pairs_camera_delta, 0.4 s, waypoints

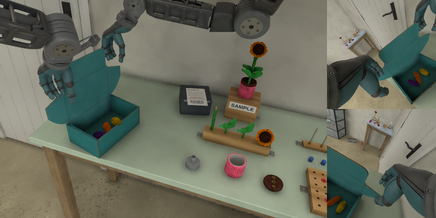R -176 -186 972, 1 88 48, -84 -26 49, 39, tips 15 20 124, 21 74 126, 4 74 125, -12 75 122. L -272 -39 750, 7 81 59, 75 35 -57, 40, tips 15 -19 125, 21 -74 126, 4 -74 125, -13 -75 121. Base. Camera 1452, 5 -79 -61

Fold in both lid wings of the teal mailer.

R: position x=+0 y=+0 z=+0 grip=+1 thumb thumb_x=+0 thumb_y=+0 thumb_z=+0 index index_x=+0 index_y=+0 index_z=+0 middle middle_x=+0 middle_y=-1 middle_z=+0 ring ring_x=+0 ring_y=+0 ring_z=+0 | L: position x=-59 y=-13 z=+21 rotation rx=+0.3 ry=-6.8 rz=-7.1 grip=-1 thumb thumb_x=+0 thumb_y=+0 thumb_z=+0 index index_x=+0 index_y=+0 index_z=+0 middle middle_x=+0 middle_y=+1 middle_z=+0 | base forward=+0 left=+0 turn_left=+0.0
